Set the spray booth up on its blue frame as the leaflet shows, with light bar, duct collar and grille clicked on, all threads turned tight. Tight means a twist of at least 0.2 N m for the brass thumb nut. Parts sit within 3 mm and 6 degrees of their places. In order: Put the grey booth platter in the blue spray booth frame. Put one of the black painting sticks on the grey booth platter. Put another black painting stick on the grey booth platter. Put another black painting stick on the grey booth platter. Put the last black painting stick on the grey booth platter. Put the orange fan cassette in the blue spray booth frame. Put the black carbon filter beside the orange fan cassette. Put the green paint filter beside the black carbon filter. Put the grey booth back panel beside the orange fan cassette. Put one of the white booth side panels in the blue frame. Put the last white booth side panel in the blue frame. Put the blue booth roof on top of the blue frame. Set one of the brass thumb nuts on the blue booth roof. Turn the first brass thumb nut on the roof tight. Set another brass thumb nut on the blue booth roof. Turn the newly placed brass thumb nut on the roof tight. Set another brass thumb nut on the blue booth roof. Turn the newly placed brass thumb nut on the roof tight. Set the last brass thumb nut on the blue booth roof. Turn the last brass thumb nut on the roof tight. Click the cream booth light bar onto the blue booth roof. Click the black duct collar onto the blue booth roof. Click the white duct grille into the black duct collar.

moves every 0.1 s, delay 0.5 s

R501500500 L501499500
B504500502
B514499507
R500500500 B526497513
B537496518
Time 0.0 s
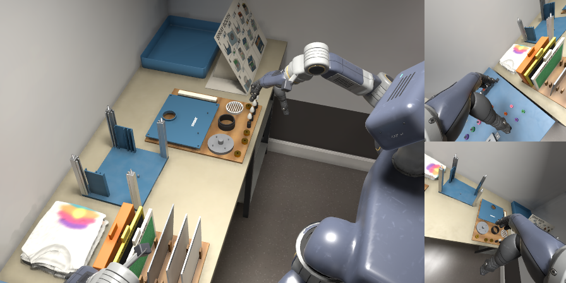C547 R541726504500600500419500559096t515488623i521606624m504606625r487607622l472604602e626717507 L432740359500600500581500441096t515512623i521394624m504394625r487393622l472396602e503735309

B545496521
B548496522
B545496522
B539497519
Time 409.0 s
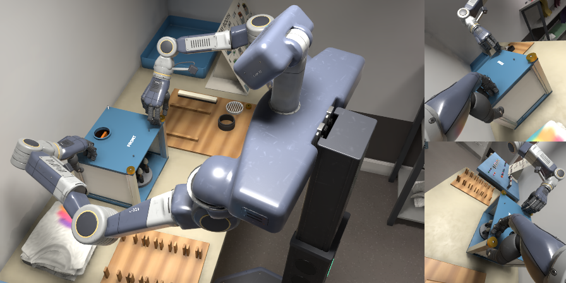C547 R454759526500600500458500409035t515522624i524572625m507572625r490540566l479539560e537695555 L399760477511598519446522419034t515478624i521429625m504428625r488428621l473427609e430722394

Rt500496501i500499501m500498501r500500501l500500501
Rt500509498i499499500m500497499r500500501l500499500 Li500499500
Rt503529488i498490496m499490494r500500497l500500498
Rt503531488i498488496m499488494l501500497 Li500499500
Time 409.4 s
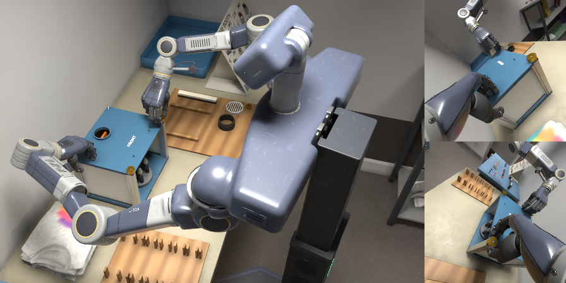C547 R454759526500600500458500409022t515529623i524566624m506565624r490540565l479539559e537695555 L399760477511597519446522419034t515478624i521429625m504428625r488428621l473427609e430722394

Ri499489496r500500497e500508500 Le500501504
Rt504532486i498486495m500486494r500500497l501501498e500522499
Rt505536482i498484494m500484492l500500498e502530498
Rt506540478i497481492m500482490r500500497l500500498e500533496
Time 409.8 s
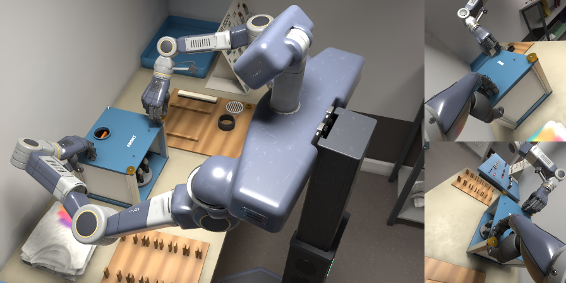C547 R454759526500600500458500409017t515530623i523563624m506563624r490540565l479539559e537695555 L399760477511597519446522419034t515478624i521429625m504429625r488428621l473427609e430722394

Rt506541477i497480492m499481490r500500497l500500498e499534494
Rl500501498e496533492
Rr500501498l500501498e494534489 Lm500498502
Re492533487
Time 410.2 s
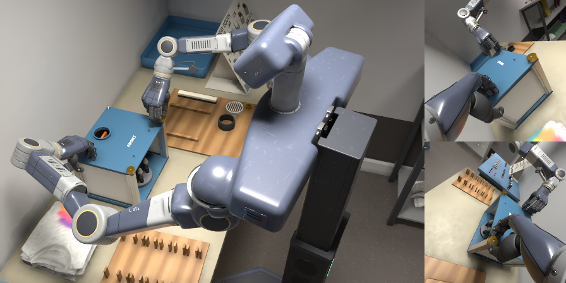C547 R454759527500600500458500409015t515532623i523563624m506562624r490540561l479540555e538703555 L399760477511598519446522419034t515478624i521429625m504429625r488428621l473427609e430722394

Re491531486 Lm500497502
R498499497501501501500t504539477i498479491r500501499l500501499e491529485 Li499499500
R498499497501513500500e501527487
R498499497500527500500
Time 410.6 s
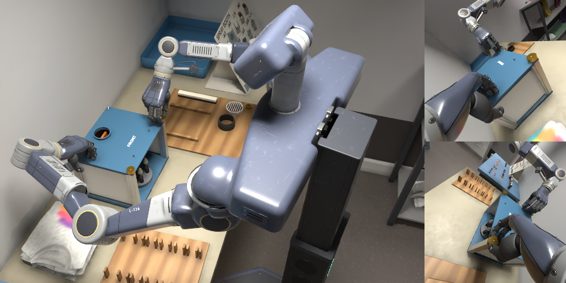C547 R455759527500600500458500409013t516533623i523563624m501559623r490540558l479540553e538718551 L399760477511598519446522419034t515478624i521429625m504429625r488428621l473427609e430722394

R499499497500533501500t503539478m504485492r499501499
R498498497500534501500t503538479i495481492
R498498497500535500500t503537480r499501499l500500499 Li501501500
R498499497500535500500t503535481i495482492m503485492r500501499
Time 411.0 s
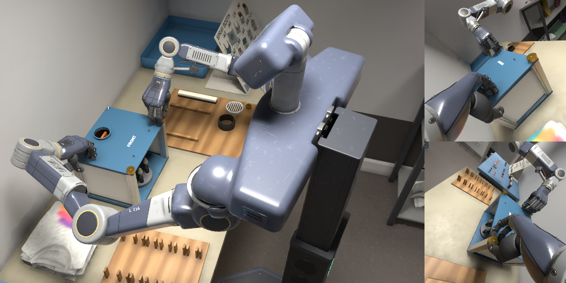C547 R455759527500600500451500413012t516534622i525562624m501559622r490541557l478541552e536731546 L399760477511598519446522419034t515478624i520428625m504429625r488428621l473427609e430722394

R498499497500535501500t503534483i495483493m502486493
R497499498500535501500t504533483i495484493
R497499498500535501500t507532484m500484493
R497499500500535500500i496486494
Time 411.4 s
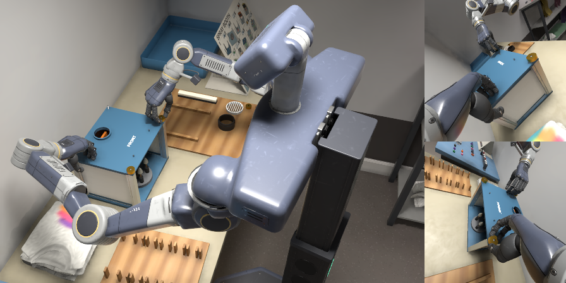C547 R455759527500600500415501448012t515533622i526562624m503560623r490542556l478542551e545738543 L399760477511598519446522419034t515478624i520428625m504429625r488428621l473427609e430722394

R497499500500535500500t510534484e489504495 Lm500497502
R498499501500534501500t509529488i497489495m500486494
R499498500500522501500t505512497i499495498m499495498 Li500502500
R499498500t502500500i501501500m499501500
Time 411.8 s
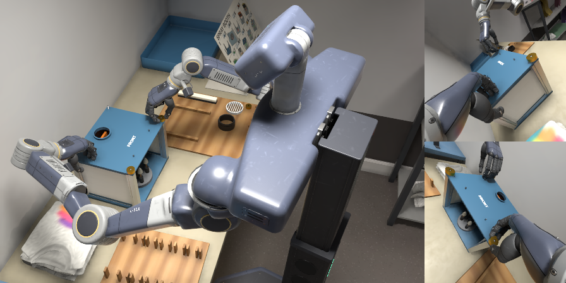C547 R455759526500600500400500497013t510533622i525560623m505563623r490543556l478542551e548744539 L399760477511598519446522419034t515478624i521428625m504428625r488428621l473427609e430722394

R499499500501502500500t503499500i501503500m499502500 Lm500498502
R500499500t503498500i500504501m499503500
Rt503498499i500504500m499504500
Rt505493501i500506501m500505501r500499502l500499501
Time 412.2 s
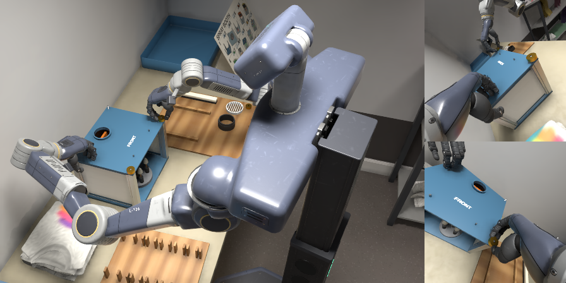C547 R454759526499600500408500540014t506532622i524560623m507563624r490543556l478542551e544746536 L399760477511598519446522419035t515478624i521428626m504428625r488428621l473427609e430722394

Rt507493501i499505501r500498506l501498505
R500500499500498500500t507495502i499504502m501502501r500499504l501499504
R500501500500481499500t503499501i499502501r500499507l501499506
R501501500500460499500i500502501
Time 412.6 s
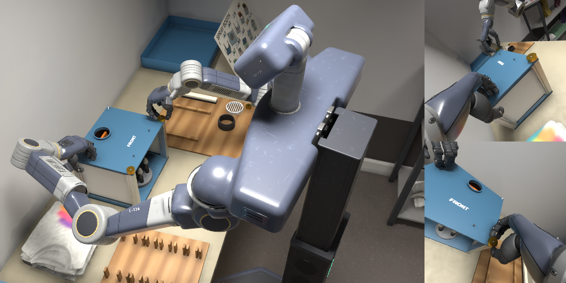C547 R454758526499600501409499542022t507528622i525564624m505566624r490543556l478542551e544745536 L399760477511598519446522419034t515478624i521428626m504428625r488428621l473427609e430722394

R501499500500450500500i500501500m500501500r500499504l500499504 Li499502499
R501499500499451501500t500501500r500500502l500500502 Li499503499
R500499501499468501500e499487510
Li500501500
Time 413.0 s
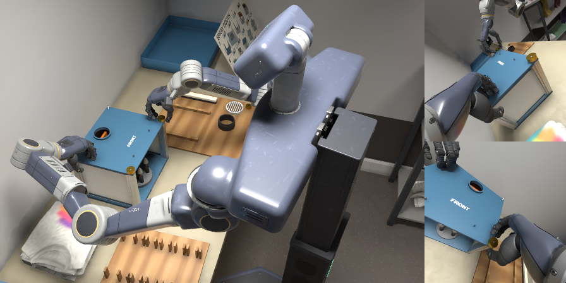C547 R454759526500600501405500530033t515521624i524570625m506570625r490541561l479540556e545745537 L399760477511597519446522419035t515478624i521428626m504428625r488428621l473427609e430722394

Lm499498502
Rt500503500i500497500m500497500 Li501500500
R500499499500500500500t500511500i500489500m500489500
Rt501510498i499495499m500495499r500500499l500500499 Li501499501
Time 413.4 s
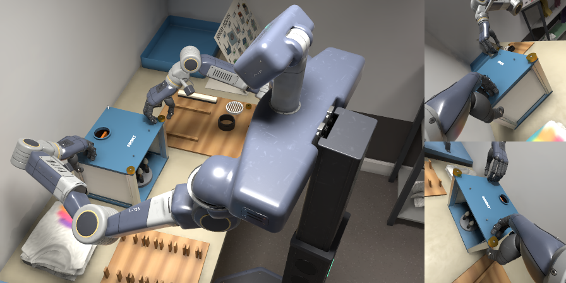C547 R454759526500600500406500467033t515523624i524570625m506571625r490540566l478539559e547740542 L399760477511598519446522419033t515478624i520430625m504428625r488428621l473427609e430722394

Rt500501500i500498500m500499500r500500501l501500500 Li500499501
Rt500505498i499497499m500497499r500500501
Rt502525492i498487497m500487496r500500498l500500499
Rt505542480i497478492m499479490l500500497 Li500498500
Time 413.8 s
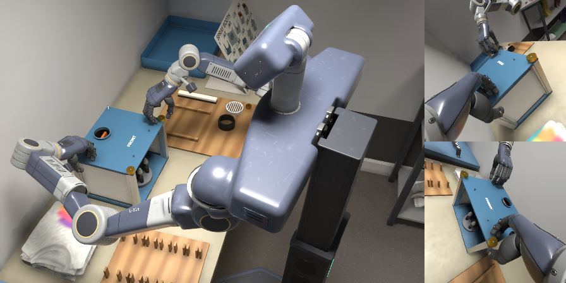C547 R454758526500600500406500465025t515526624i524567625m506567625r490540566l478539559e548739542 L399760477511598519446522419033t515478624i521430625m504428625r488428621l473427609e430722394

Rt505540481i497481493m499482491r500500497
R500500500500501500500i497483493r500500497l501501497 Lm500499501
R500500500500506500500t506542477i496481491m500480490r500500497
R499500500500512500500t506544475i497479490m500479489r500500497l501501498 Li500499500m501498502
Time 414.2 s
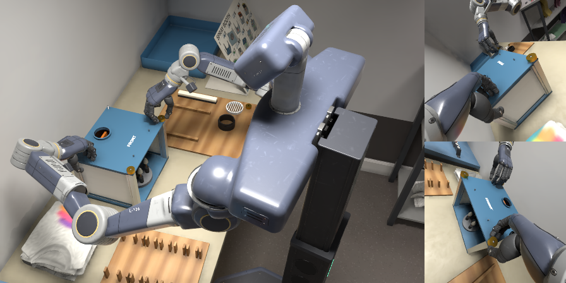C547 R454758526500600500406500465017t515529624i523561625m506563625r490540566l479539559e548739542 L399760477511598519446522419033t515478624i521430625m504428626r488428621l473427609e430722394

R499500500500515500500t506542477i498480491m498480489r500500497l500500498
R499500501500516500500t507539480i499483492m499481490l500500498
R499500500500516500500t507535483i496485493m503487493r500501497l500500498 Lm500499502
R499500498500516500500t506531487i495487495m499487494l500501498 Li500501500
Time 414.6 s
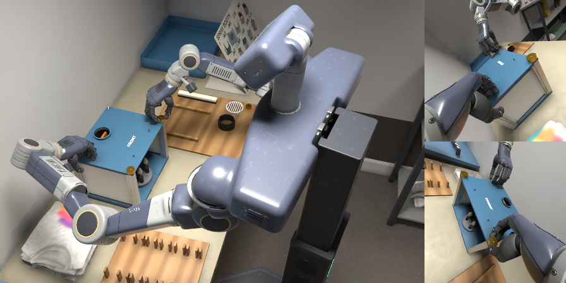C547 R454758526500600500405500469015t515531624i523560625m507562625r490540562l479540555e548740541 L399760477511598519446522419034t515478624i521428625m504428625r488428621l473427609e430722394

R499500498501516500500t507528488i495487495m499487494
R498500500501516500500t509527489i497488495r499501499
R498500501500516500500l500501499e496501499
R499500501500516500500t512527489i497489496m500487494r500501499
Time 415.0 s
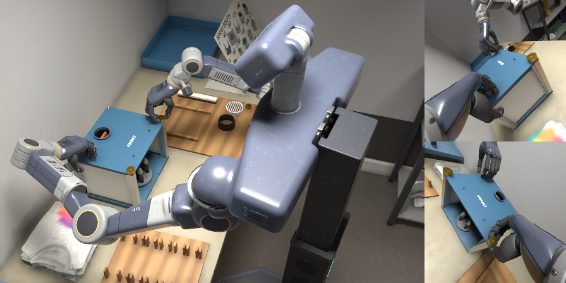C547 R454758526500600500400500492014t513532623i526560624m507562624r490540558l479540553e548742540 L399760477511598519446522419034t515478624i521428625m504429625r488428621l473427609e430722394

R499500501500516500500t514528489m499486494r500501499
R499500501500517500500t514529488i496489496
R499500501500517500500t515530487i496488495m499485493
R499500501500516500500
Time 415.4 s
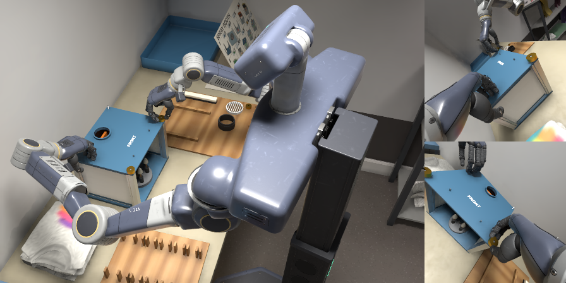C547 R454758526500600500401500515014t509531623i525558624m506562624r490542557l478541551e547743538 L399760477511598519446522419034t515478624i521429625m504428625r488428621l473427609e430722394

R499500501500511500500t516530487r500501500 Lm500499501
Rt517531487
hold
Rt518532486i496488495m500484493
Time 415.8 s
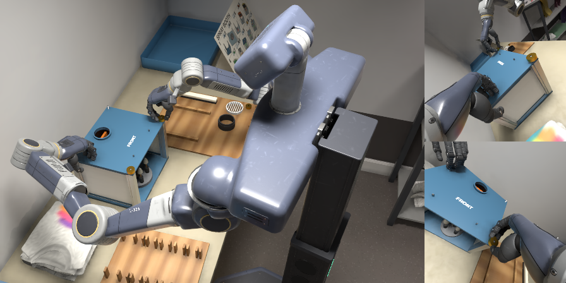C547 R454758526500600500407500538014t509531623i525559624m505563624r490542556l478542551e544745537 L399760477511598519446522419034t515478624i521429625m504428625r488428621l473427609e430722394

hold
hold
R500500500500500500500
Rt519532485i497486494
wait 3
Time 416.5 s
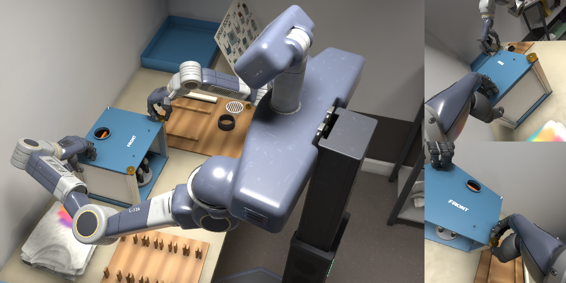C547 R454758525499600500411500545015t509531623i524559624m506563625r490543556l478542551e543745536 L399760477511598519446522419034t515478624i521428625m504428625r488428621l473427609e430722394

Rt514525490i498487495m499489495 Li499500500
Rt505509498i499496499m500496499
Rt500499500i500501500m500501500
Rt500498500i500502500m500502500
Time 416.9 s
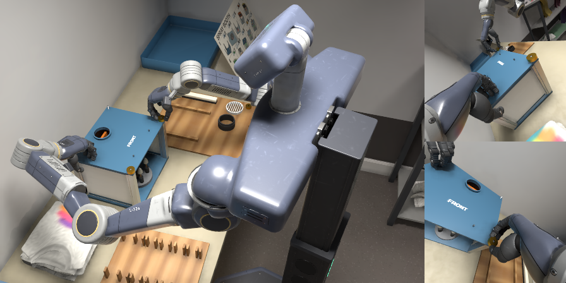C547 R454758526499600500411500545016t512531623i523561625m506562624r490543556l478542551e543745537 L399760477511598519446522419034t515478624i521429625m504429625r488428621l473427609e430722394

Rt501497500i500503500m500503500
Rt502497500i500504500m500504500 Lm501499502
Rt503494500i500506500m500507500r500498503l500498504
Rt503495500i500505500r500499503l500499503
Rt502498500m500503500r500498506l501498506 Li501500500
Ri500502501l500500503
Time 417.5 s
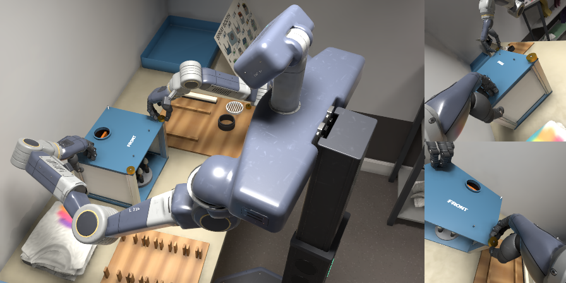C547 R454758526499600500411500545021t510527624i523564625m506565625r490543556l478542551e543745536 L399760477511598519446522419034t515478624i520429625m504428625r488428621l473427609e430722394

Rt501501501r500500502l500500503 Lm500500502
Rr500500502l500500502 Lm499500502
Rr500500502
hold
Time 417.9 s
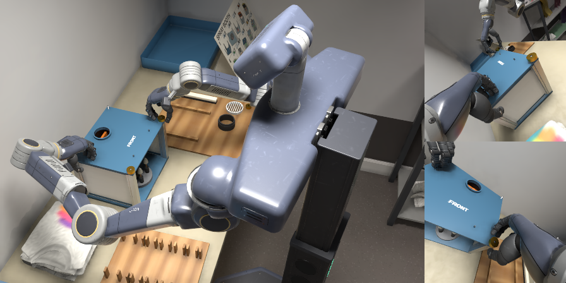C547 R454759525499600500411500545033t514522624i523570625m506571625r490542560l478540555e543745536 L399760477511598519446522419034t515478624i521429625m505428625r488428621l473427609e430722394

Rr500500502l501500501
hold
Rl500499501
Rr500499501l500499501
Lm500499502
R500500500501490500500
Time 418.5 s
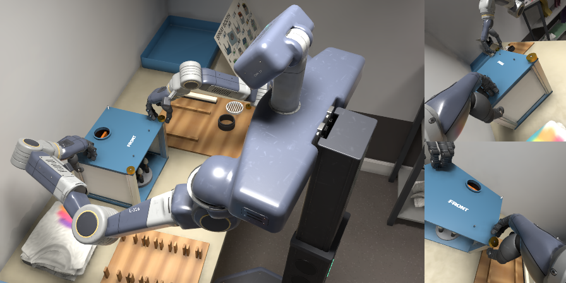C547 R454758526499600500411500545032t515523625i524571626m506571625r490541566l479539559e543745536 L399760477511598519446522419034t515478624i521429625m504429625r488428621l473427609e430722394

R500500501501469499500
R501500502500455499500
R501499501499451500500
R501499500499461501500 Lm500499501
R500499500499481502500e501493505
hold
R500500499500500500500
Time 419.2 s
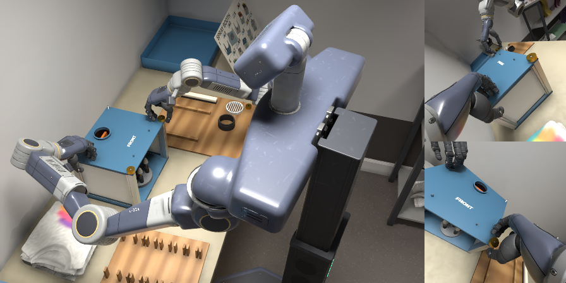C547 R454759526501600501401501516032t515523625i523571626m506571625r490540566l479539560e547743539 L399760477511597519446522419034t515478624i521429625m504428626r488428621l473427609e430722394

Rt500506500i500493500m500493501
Rm500489501
Rt500506499i500493499m500490500 Li499501500
Rt500500499i500494499
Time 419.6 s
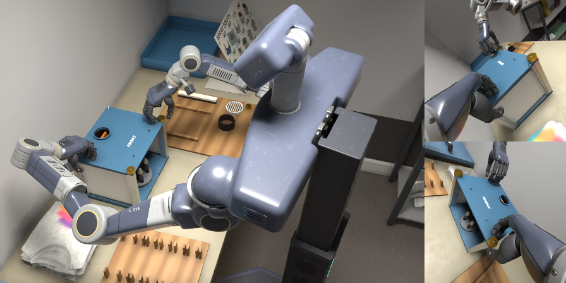C547 R454758526500600500404500472032t515523625i523571626m506571625r490540566l479539560e548740541 L399760477511598519446522419034t515478624i521428625m504429625r488428621l473427609e430722394

Rt501515496i499493498m500495497r500500499l500500499 Lm500499502
Rt504534486i498485494m499486492r500500497l501500497
Rt507548474i496478490m499478487
R500499500t505544477i497480491m499480489r500500497l501501497 Li500501500
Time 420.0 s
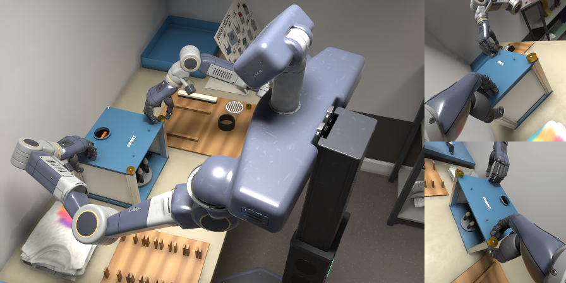C547 R454759526500600500404500472022t515527625i524565626m506563626r490540566l479539560e548740541 L399760477511598519446522419034t515478624i521428625m504428625r488428621l473427609e430722394

R499498501500504500500t503538482i499482493m500483491r500500497l501500497
R499499502500511500500t503540478i500479490m502480489r500500497l501500498
R499499502501516500500t503542476m502479488r500500497l500500498 Li501501500
R499499502501517500500t502539480i498482492m501481490r500500497l500500498
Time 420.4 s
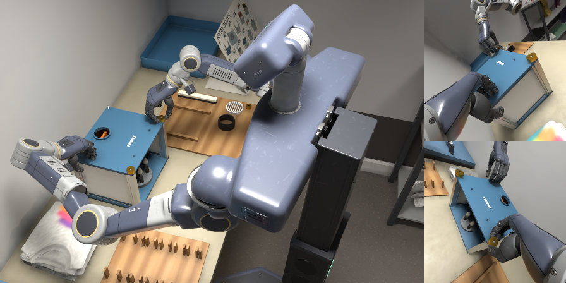C547 R454759526500600500404500472015t517531624i522560625m505561625r490540564l479539557e548740541 L399760477511598519446522419034t515478624i520429625m504429625r488428621l473427609e430722394

R499499503501518501500t503537481i501483493m500481490l500500498
R499499504500518501500t505536483i501485494m501482491r500501498l500501498
R499499503500518500500t505534484i499488495
R499499503501518500500t505531486i497491496m500483491
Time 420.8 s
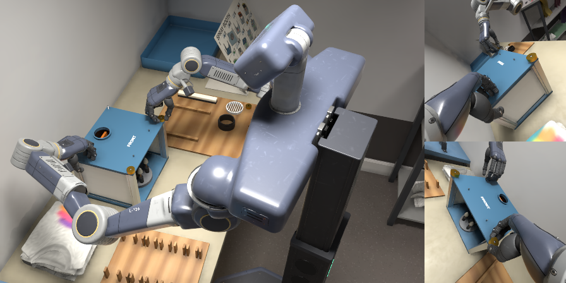C547 R454759525500600500401500485014t515531624i520560624m505562625r490540560l479539555e548741540 L399760477511598519446522419034t515478624i521429625m504428625r488428621l473427609e430722394

R499499503501518500500t506529488i497492497m500483492r499501499l500501499e494500500
R500499503500518500500t508527489i498493497
R500499504500518500500t510527490m498483493r499501499l500501499 Lm500500501
R500499504501518500500m498482492r500502499 Li499500500
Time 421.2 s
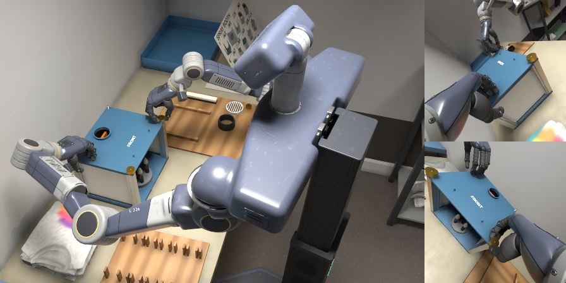C547 R454759525500600499400500510014t511531623i524557624m505564625r491540558l479540552e548743538 L399760477511598519446522419034t515478624i521429625m504428625r488428621l473427609e430722394

R500499503501514500500t512529489i498492497m499482492
R500499503501508500500t513530488i498491497
Rt515531487m499481491
Rt516531487i497491496 Lm500501501
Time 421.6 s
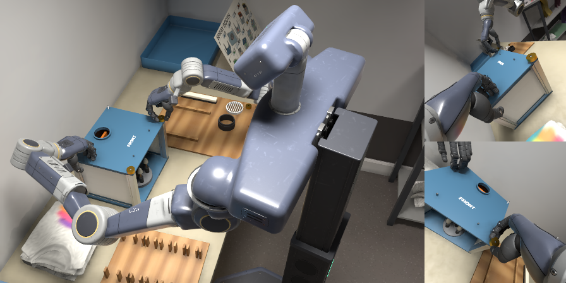C547 R454759525500600499406500535014t508531623i524557624m507564625r490541557l478541551e545744537 L399760477511597519446522419034t515478624i521429625m504428625r488428621l473427609e430722394

R500499503500501500500t516530488
Rt517528489i497492497m498482492
hold
R500500500500500500500t518529489
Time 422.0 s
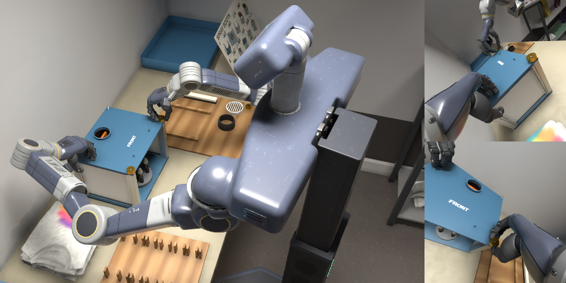C547 R454759525500600500411500546014t507531623i525557624m507564625r490543556l478541551e543745537 L399760477511597519446522419034t515478624i521429625m504428625r488428621l473427609e430722394

Rt518529488
Li501500500
Li501499500
R500500500500500500500t519529488
hold
